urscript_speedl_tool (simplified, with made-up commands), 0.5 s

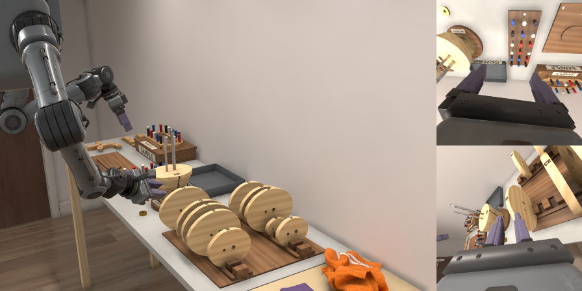R -208 642 1593, 55 42 73, 38 65 -66, 24. L -381 558 2074, 32 94 11, -33 0 94, 94. Base. Camera 818, -1 30 95, 100 4 0

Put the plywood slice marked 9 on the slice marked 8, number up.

right: speedl(in_tool([0.086, 0.150, -0.061, -0.42, 0.01, -0.61]), a=5)
right: rq_move(189)
left: speedl(in_tool([0.000, 0.000, 0.000, 0.00, 0.00, 0.00]), a=5)
left: rq_move(0)
set_base([0.000, 0.000, 0.000])
